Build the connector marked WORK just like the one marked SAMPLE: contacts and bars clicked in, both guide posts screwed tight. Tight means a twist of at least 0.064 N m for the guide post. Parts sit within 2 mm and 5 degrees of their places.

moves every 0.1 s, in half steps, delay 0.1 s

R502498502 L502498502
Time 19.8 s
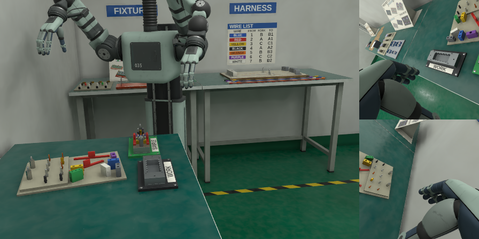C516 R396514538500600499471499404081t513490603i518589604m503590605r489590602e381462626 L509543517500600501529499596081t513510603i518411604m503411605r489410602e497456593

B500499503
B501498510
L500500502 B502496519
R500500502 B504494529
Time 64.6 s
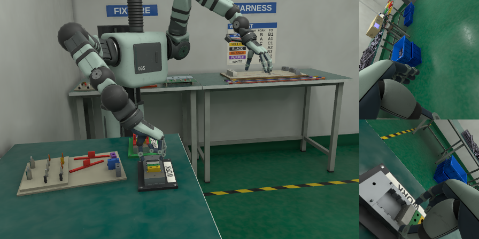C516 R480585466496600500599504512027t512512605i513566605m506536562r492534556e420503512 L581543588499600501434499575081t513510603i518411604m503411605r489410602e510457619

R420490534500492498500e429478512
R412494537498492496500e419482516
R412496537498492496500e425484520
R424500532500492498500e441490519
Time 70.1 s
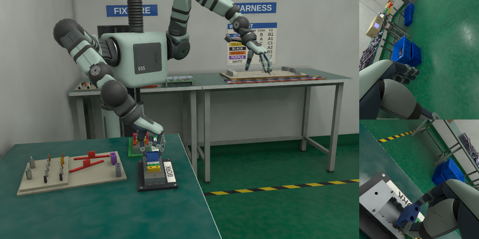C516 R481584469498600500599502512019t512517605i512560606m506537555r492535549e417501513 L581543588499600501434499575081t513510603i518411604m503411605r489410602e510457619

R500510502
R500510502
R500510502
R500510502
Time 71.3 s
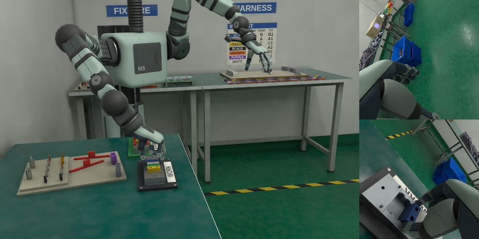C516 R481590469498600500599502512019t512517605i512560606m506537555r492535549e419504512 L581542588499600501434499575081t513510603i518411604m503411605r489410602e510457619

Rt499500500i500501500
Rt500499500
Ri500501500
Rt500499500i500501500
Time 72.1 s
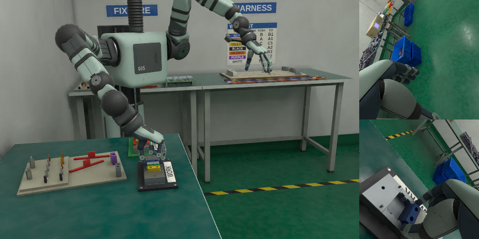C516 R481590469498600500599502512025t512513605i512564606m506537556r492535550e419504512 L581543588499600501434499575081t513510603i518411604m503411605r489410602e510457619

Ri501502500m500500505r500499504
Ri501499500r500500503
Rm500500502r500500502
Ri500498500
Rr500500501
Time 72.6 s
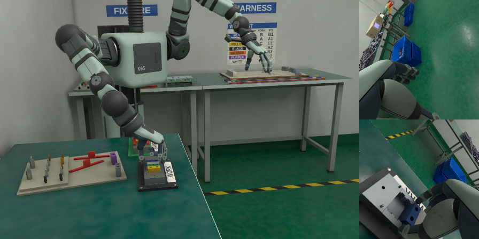C516 R481590469498600500599502512027t512512605i513567606m506537562r492534555e419505511 L581543588499600501434499575081t513510603i518411604m503411605r489410602e510457619

hold
R500494502
R500490502
R498484502
R498478504
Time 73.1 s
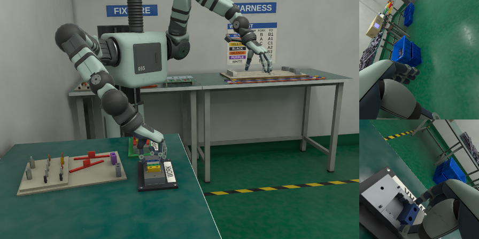C516 R481589469498600500599502512027t512512605i513566606m506537562r492534555e419504512 L581543588499600501434499575081t513510603i518411604m503411605r489410602e510457619

R487476509500512500500
R469478520500532500500e443474511
R452482530500552500500
R442488535500568498500
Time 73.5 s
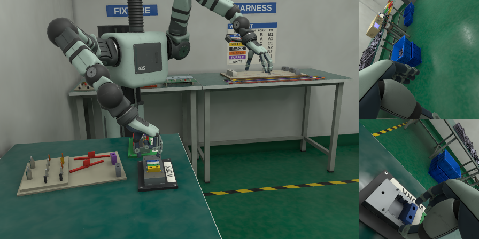C516 R476585471498600500600502496027t512512605i513566606m506537562r492534555e412500513 L581543588499600501434499575081t513510603i518411604m503411605r489410602e510457619

R438494539500576500500
R438498539500578500500
R438498539498578500500
R438500537498578502500e447506523
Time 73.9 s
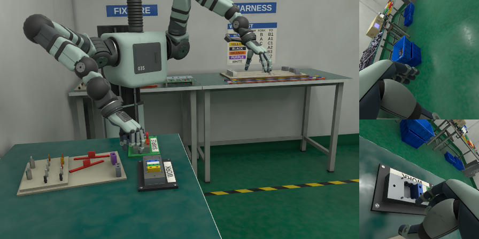C516 R463584479500600501583501444027t512512605i513566606m506537562r492534555e393497519 L581542588499600501434499575081t513510603i518411604m503411605r489410602e511457619

R440502537498576502500
R442506533498572502500
R455510526500554502500
R471514516500532502500
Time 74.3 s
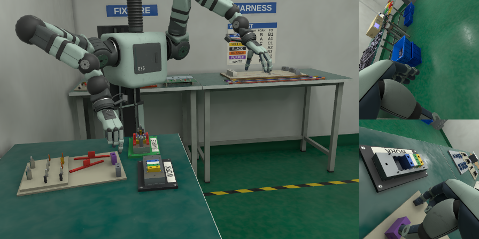C516 R451585486500600500544500410027t512512605i513566606m506537562r492534555e385497523 L581542588499600501434499575081t513510603i518411604m503411605r489410602e511457619

R487514509500514502500
R496506506
hold
hold
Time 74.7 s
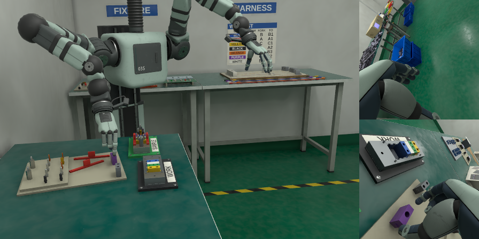C516 R448587487499600500535500406027t512512605i513566606m506537562r492534555e387496522 L581543588499600501434499575081t513510603i518411604m503411605r489410602e510457619

R500500502
R502508502
R502516502
R502516502
R500514502
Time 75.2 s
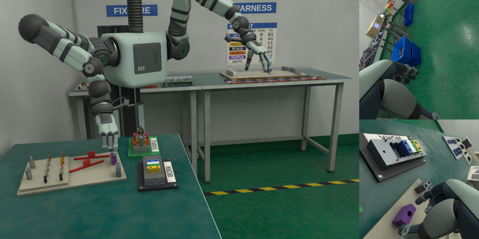C516 R448589487499600500535500406027t512512605i513566606m506537562r492534555e388497521 L581542588499600501434499575081t513510603i518411604m503411605r489410602e510457619

hold
hold
R500498502
Rt500504500i500496500
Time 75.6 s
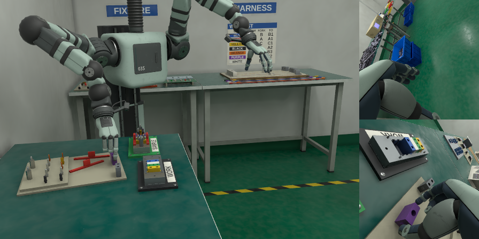C516 R448591487499600500535500406027t512512605i513566606m506537562r492534555e388497521 L581542588499600501434499575081t513510603i518411604m503411605r489410602e510457619

Rt500505500i500495500
Rt500505500i500495500
Rt500505500i500494500
Rt500505500i500494500
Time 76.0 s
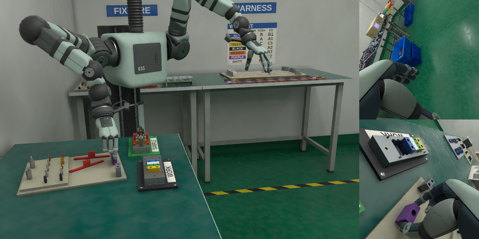C516 R449591487499600500535500406021t512516605i513562606m506537562r492534555e388497521 L581542588499600501434499575081t513510603i518411604m503411605r489410602e510457619

Rt500501499i500498499
Rt501506499i501494499m500500499r500500499
Ri501493498m500500497r500500497
Rt501507499
Rt500507499m500500497
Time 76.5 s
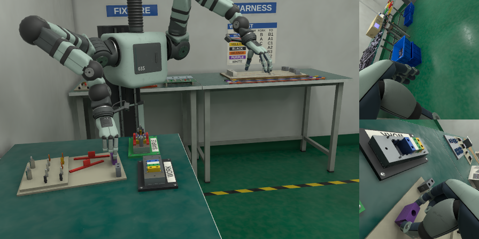C516 R449591487499600500535500406019t513517605i513560605m506537560r492534553e388497521 L581543588499600501434499575081t513510603i518411604m503411605r489410602e510457619

Rm500500497r500500498
Rr500500498
hold
R504492502498498500500m500500498r500501498
R512480499498494500500
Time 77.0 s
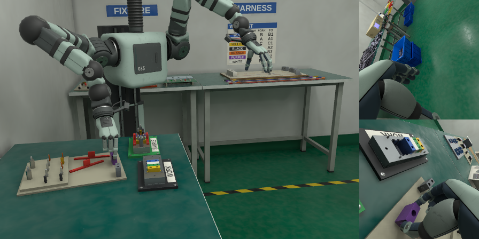C516 R449591487499600500535500406019t512517605i513560605m506537557r492534551e388497521 L581542588499600501434499575081t513510603i518411604m503411605r489410602e510457619

R524470491500476500500
R539468484500452500500
R549472479500434498500
R553476477500428498500e504508494
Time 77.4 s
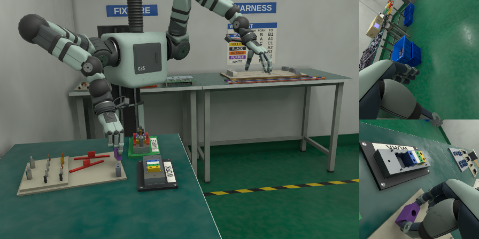C516 R454587485499600499551500414019t512517605i513560605m506537555r492535549e387496522 L581543588499600501434499575081t513510603i518411604m503411605r489410602e510457619

R555478477500428500500e525500487
R555480477498430500500
R555482477498430500500
R555482479500428500500
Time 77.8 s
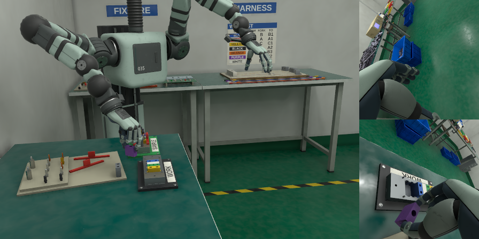C516 R465582480499600499587500450019t512517605i513560605m506537555r492535549e391496520 L581543588499600501434499575081t513510603i518411604m503411605r489410602e511457619

R553486481500430498500
R551490481500436498500
R541498484500452500500
R526506493500472500500
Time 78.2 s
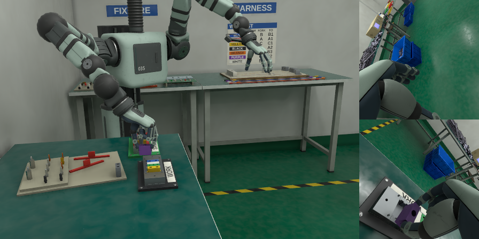C516 R478580474500600499600500503019t512517605i513560605m506537555r492535549e410497514 L581543588500600501434499575081t513510603i518411604m503411605r489410602e510457619

R512508499
R504504502500498498500
hold
hold
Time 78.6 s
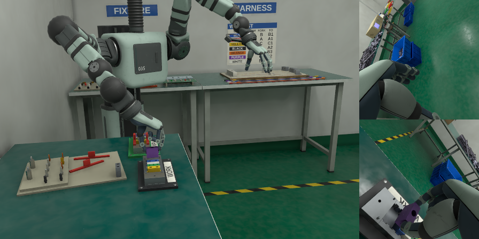C516 R480581473500600499599500511019t512517605i513560605m506537555r492535549e413498514 L581543588499600501434499575081t513510603i518411604m503411605r489410602e510457619

hold
R500500502500500502500
R500504500500502506500
R500506502
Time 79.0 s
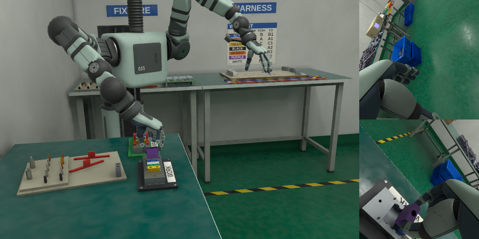C516 R480582473500600499599500511019t512517605i513560605m506537555r492535549e413498513 L581543588499600501434499575081t513510603i518411604m503411605r489410602e510457619

R500508502498502504500
R500508502
R500510502500500500500
R500510502
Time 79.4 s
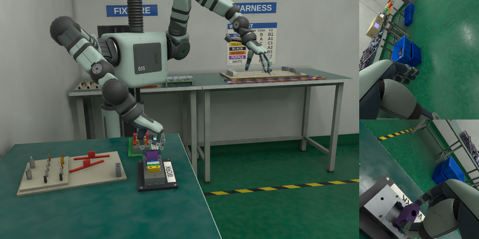C516 R480584473497600498599503510019t512517605i513560605m506537555r492535549e415499513 L581543588499600501434499575081t513510603i518411604m503411605r489410602e510457619

R498510502
R500508500
R500510502
R500510502
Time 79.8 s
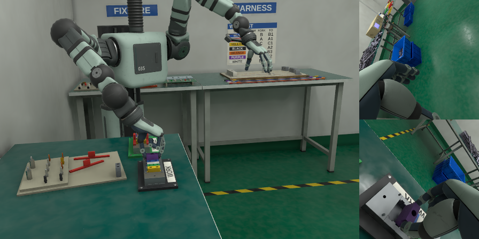C516 R480586472498600499599503510019t512517605i513560605m506537555r492535549e415500513 L581542588499600501434499575081t513510603i518411604m503411605r489410602e510457619

R500510504
R500510502
R500510504
R500508504
